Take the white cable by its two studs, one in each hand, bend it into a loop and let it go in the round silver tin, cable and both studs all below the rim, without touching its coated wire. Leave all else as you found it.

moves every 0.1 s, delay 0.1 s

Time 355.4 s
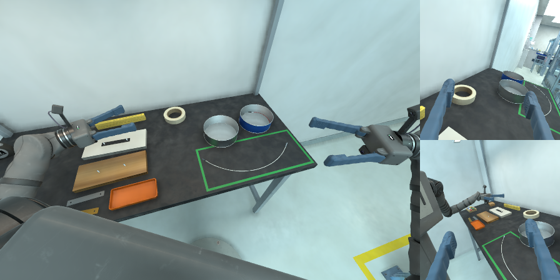C551 R574581315402507516517505598124e624619234 L427598357579507561561492421124e376613236

hold
R501500502496499499500 L506499499503504502500
R502501506490498498500 L515498496508510506500
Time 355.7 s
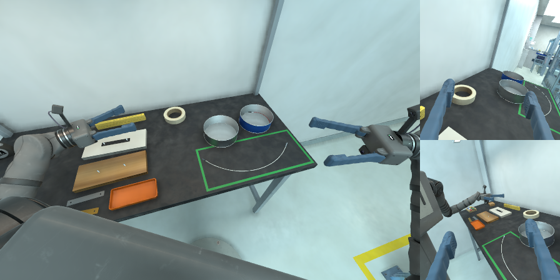C551 R574581315402507516517505598124e624619234 L427598357579507561561492421124e376613236

R504501511482497496500 L527496493516519510500
R505502516475497495500 L538494490523526514500
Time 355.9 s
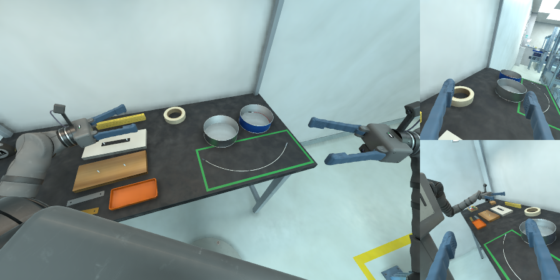C551 R574581316401509514515511598124e625618235 L430598356583507556556498417124e376614238

R506503518470497492500 L544493487530531516500
R506505520469498490500 L546493486533534516500e499498556
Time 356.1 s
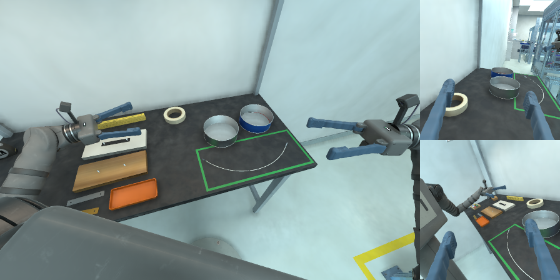C551 R575581319402514510514525596124e628615239 L436597355590507544543514411124e376614243

R507506519469499489500 L544494485535535515500e501496558
R507507519470501488460 L542495484536534514460e503493559
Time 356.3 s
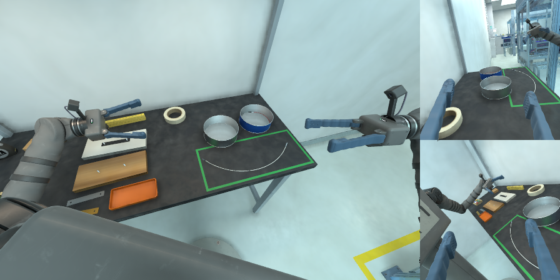C551 R576582322402521506514541590124e631609244 L444596352596509528523534409124e376614252

R507508518472502486460 L540497484537534513460e506492558
R507509518473503485460 L538499484538534512460e509491557
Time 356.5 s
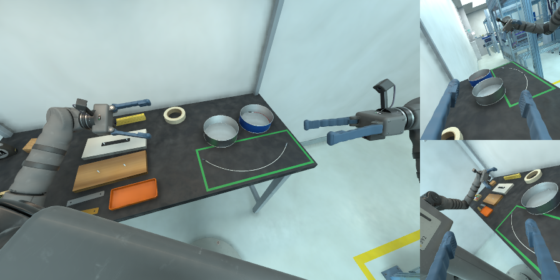C551 R577583325404528501517554582124e633604248 L451595350599512511503553415095e376613262

R507510518474504484500 L536501485538534511460e512490556
R507512517475505484500 L534503485538534510461e516490554
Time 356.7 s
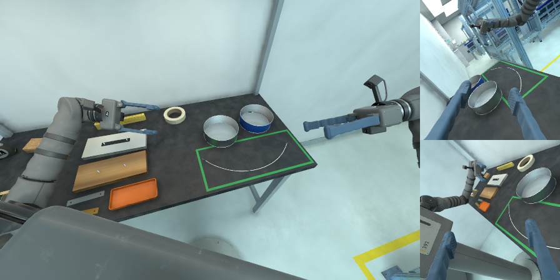C551 R578585328407536498523565573121e635599253 L457595347598518495484570430061e378612271

R507513517476507483460 L532506486538533509500e519491552
R506515517477508482460 L530509486538534508500e522492549
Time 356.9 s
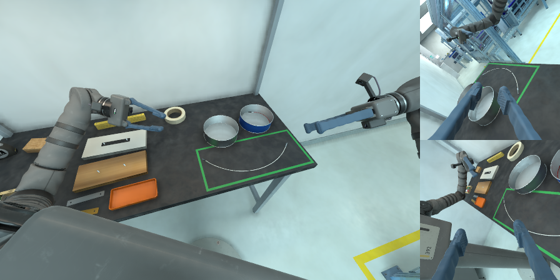C551 R579587330410543494531572562084e636594257 L463596345595526481468581451030e380611280

R506516516478509481460 L529512487538534507500e525492547
R506517516479510480460 L527515488537535507500e527492544
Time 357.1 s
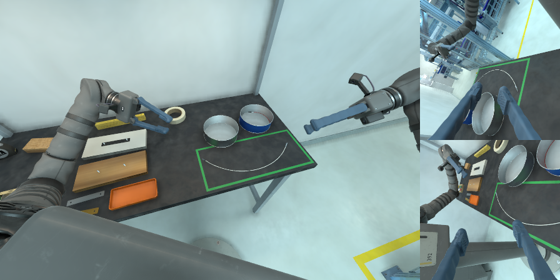C551 R580589333415551492541576551073e636590261 L468597342589536470457587477030e383609288

R507519516480511480470 L526517489537535507500
R507520517481512479500 L525519490537536507500e523486539
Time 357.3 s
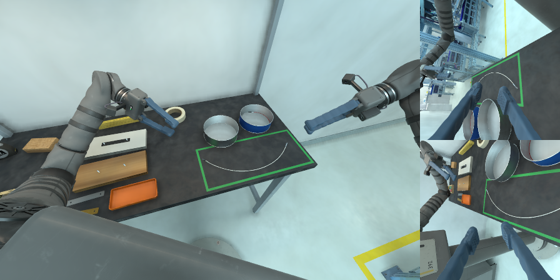C551 R581592336420559489551576539037e636586265 L472600340580546462452588504030e388608296

R507522517482513479500 L524519491536536507500e517478537
R507523517484514478500 L523518492535537507500e513471536
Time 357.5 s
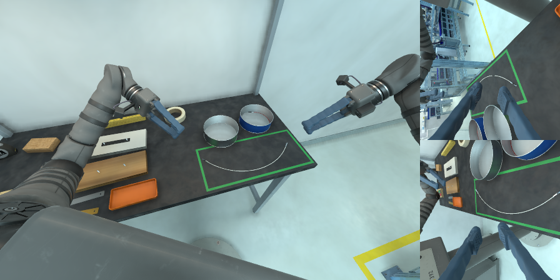C551 R582595339427567487562574527031e635582268 L477603339570557458453582532030e392606302

R507525516485515478500 L522518493534538508500e512468535
R508527516486516477500 L520519494534538509500e514468534
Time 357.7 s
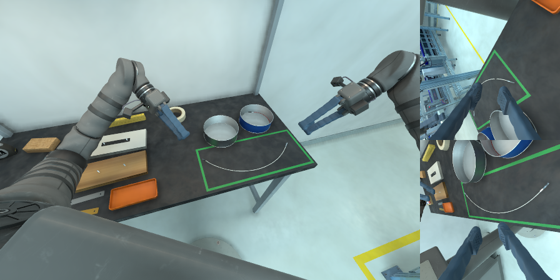C551 R583599341434574486572567515031e634579271 L481606337559568456459571557030e394602308

R508529516487517477500 L520520495533539510500e518469532
R507530517488518476500 L519521496532539510500e521471531
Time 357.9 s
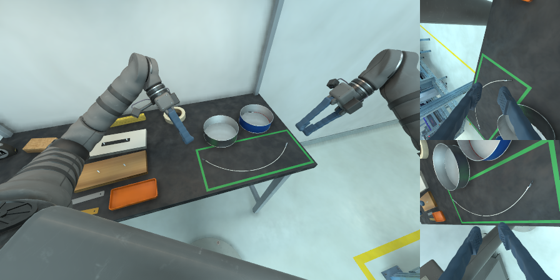C551 R584604344443580485581558503031e632577274 L484609336545579459471557577030e397597314

R507532517489519476500e489492516 L519521498530539512500e525472530
R507533517491520476500e489492515 L518522499530540513500e529472529
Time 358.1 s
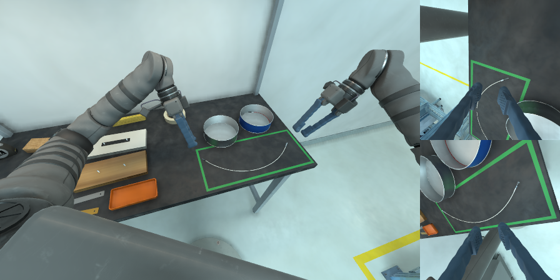C551 R586609347452586484588547490031e631576277 L487613336532588465487540591030e400592319

R508534517492521475500e490491514 L518522500528540515500e534473529
R508535517494522475500e488493515 L518523501527540517500e538473527
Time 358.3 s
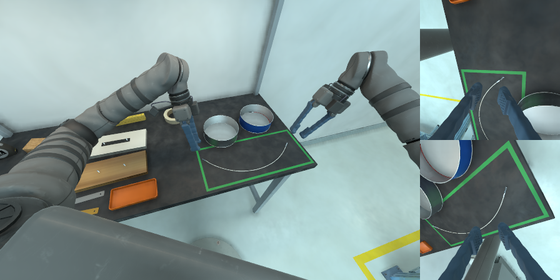C551 R587614349462591484591534478031e629575280 L490616335518595475505524597030e405587324

R508532516495522476500e489493514 L516523503524537517500e539477524
R507528514497520479500e489493513 L514523503521533516500e537480520
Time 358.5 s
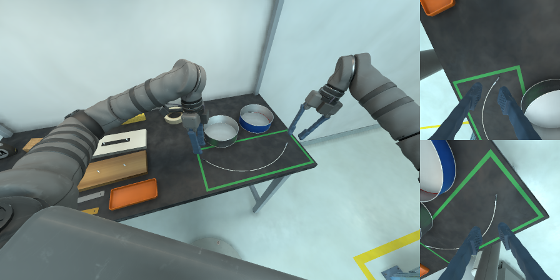C551 R588620352474595484592520466031e627573282 L493620336504599487526511596030e411583329

R506524511499516483500e491493510 L511524503516526514500e531488514
R504524508499512487500e493498507 L508524502512519511500
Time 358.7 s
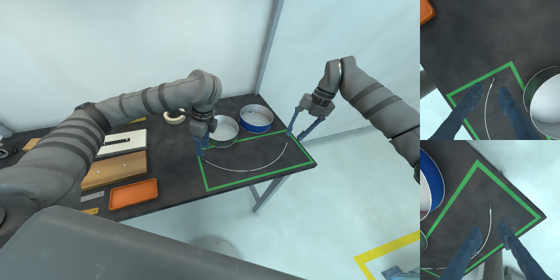C551 R589624354483597485589508455031e625572285 L495624336493600499542504591030e417580333

R502519505500507492500 L505519501508512507500
R501512503 L503512500
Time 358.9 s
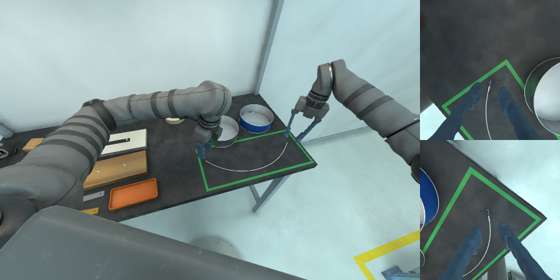C551 R590628356489598485586502449031e623571286 L497628337487599506551501586030e422578334

hold
hold
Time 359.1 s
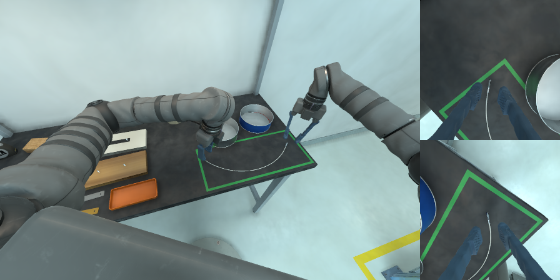C551 R590630356491598485585500448031e623572287 L497630336486599509554500584030e424579335

hold
hold
R499507499500501500477 L497507502500500500478
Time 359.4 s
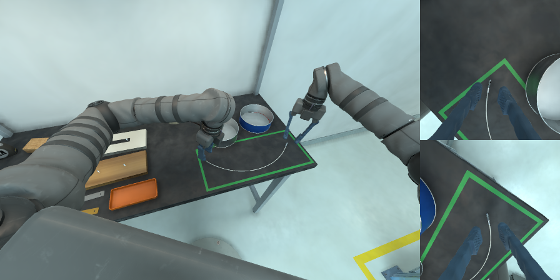C551 R590630356491599486585500448031e623572287 L497630336486599509554500584030e424580335

R499514499 L494514503
R498519499 L491519505
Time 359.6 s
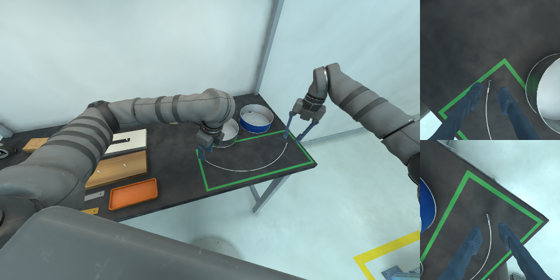C551 R590631356491599486585500448031e623572286 L497631337486599509554500584030e424580334

R498520499 L491520505500501500500
R498519499 L493519504
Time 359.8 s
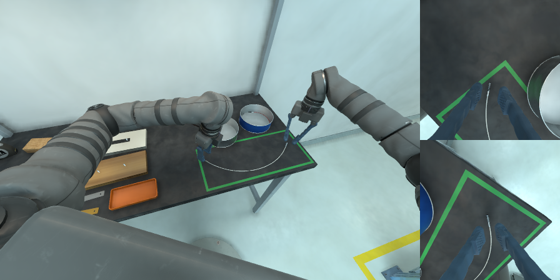C551 R590634356491599486585500447007e622574286 L496634337486599509554500584027e423583333

R499517500 L495517502
R500514500 L498514501
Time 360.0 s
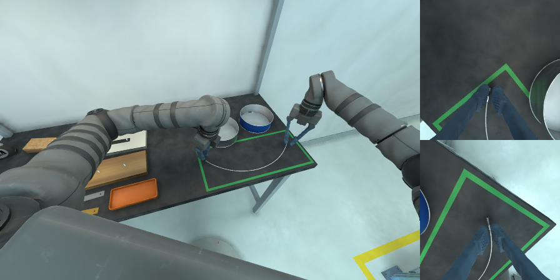C551 R589637356491599486585500447005e622576286 L494637338486599509555500584005e421586332

R500511500 L499511500
R500508500 L500509500
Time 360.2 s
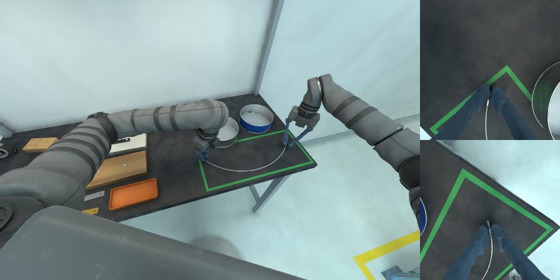C551 R589640356491599486585500447005e622577286 L494639338486599509555500583005e420588331

R500507500 L500508500
R500507500 L500507500
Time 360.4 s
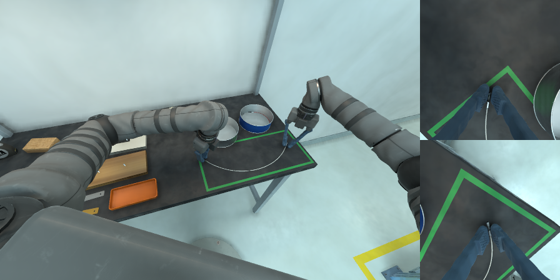C551 R589641356491599486585500447005e622578286 L494641338486599509555500583005e420589330

R500507500 L500507500e501509496
hold
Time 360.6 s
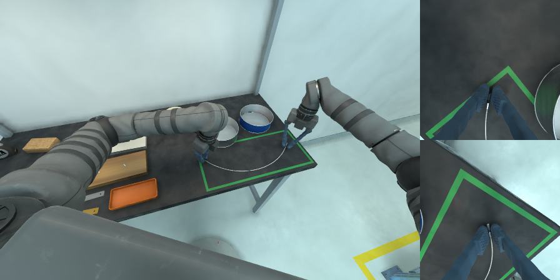C551 R589642356491599486585500447005e621578286 L494642338486599509555500583005e420590330

R500506500
hold
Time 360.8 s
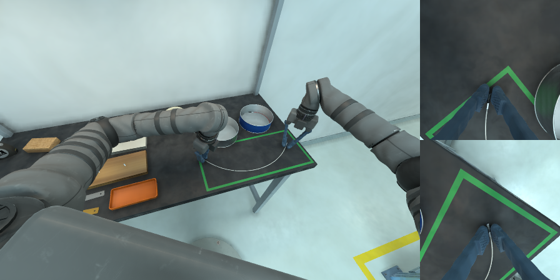C550 R585640352491599486585500447005e618577283 L490640335486599510555500584005e417589325

hold
R500506500500500500495 L500506500500500500495
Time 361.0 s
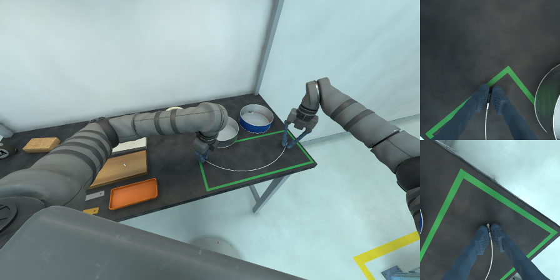C550 R585640352491599486585500447005e618577283 L490640335486599509555500584005e417589325

hold
hold
R500506500499500500500
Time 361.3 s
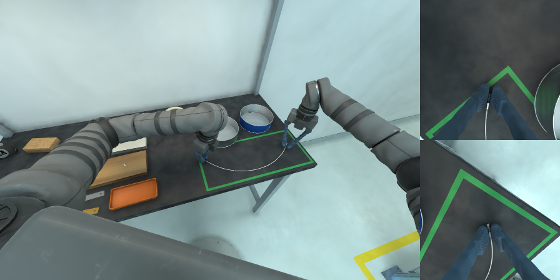C550 R585640352491599486585500447005e618577282 L490640335487599510555499584005e417589325

hold
hold
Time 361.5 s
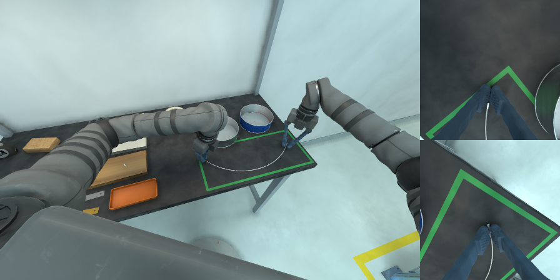C550 R586640353491599486585500447002e618577282 L490640335487599509555499584001e417589325

hold
hold
hold
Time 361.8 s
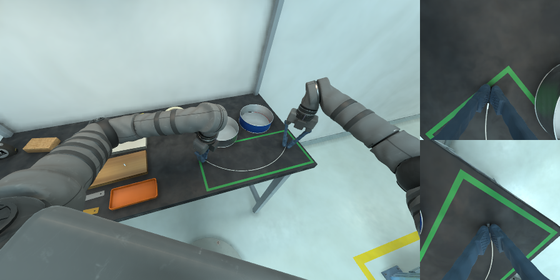C550 R586640353491599486585500447001e618577283 L490640335487599509555499584001e417589325

hold
R497496500 L497495500
R494484500 L494483501500500501500
R486466501 L486464502
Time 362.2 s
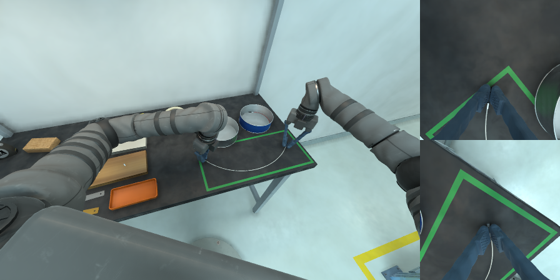C550 R585640352491599486585500447001e618577283 L490640335486599509555500584001e416589325

R479451501501500501500 L478449503500501501500
R468448502 L467444504500501502500
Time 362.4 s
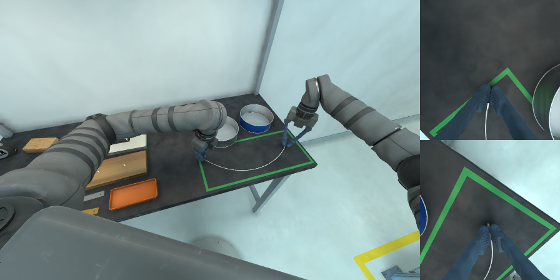C551 R587638356491599486585500447001e621576286 L492638338486599510555499583001e419587331

R458452502501500502500 L458447505
R447464503501500502500e480490518 L447457505501500503500
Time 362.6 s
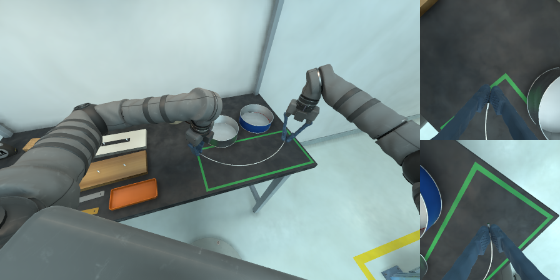C551 R583629356491599487585501447001e621572288 L487628339486598511556499583001e414578332

R439476504501500503500 L439469505501500503500
R433488505501500503500 L433479504501500504500
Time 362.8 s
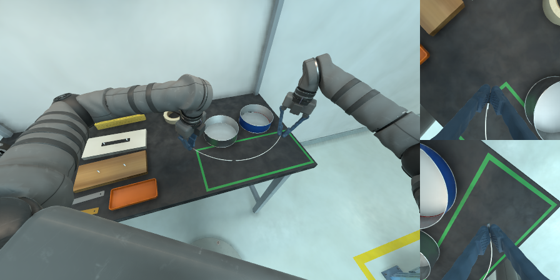C551 R575622357490599488585502447001e619569291 L480621340485598511556499583001e407570331

R430496505501500503500 L430486504501500504500
R429500505502500503500e465504521 L429490504501500504500
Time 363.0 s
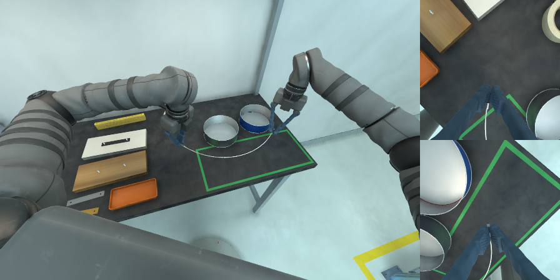C551 R565620358488599488585504447001e614570294 L469617341483598512556499583001e398567327

R428501505502500504500 L428492504502499504500
R428501505502500504500 L428493505502499504500
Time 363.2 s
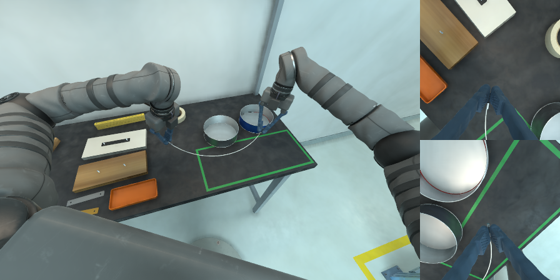C551 R553620358487598489585505447001e608571298 L458615342482597513556500583001e388565321

R428501505502500504500 L428493505502500504500
R428502505502500504500 L429493504502500504500
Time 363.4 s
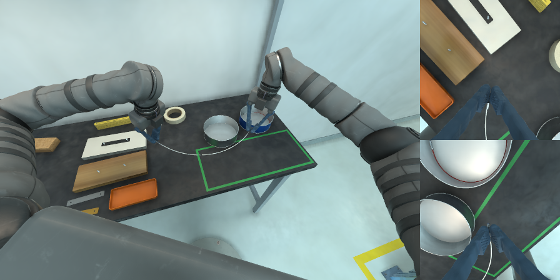C551 R541620359485598490585507447001e602571301 L446614342480597514556500583001e379563313

R429503505502500503500 L430494504502500504500
R436505504502500503500 L437497504
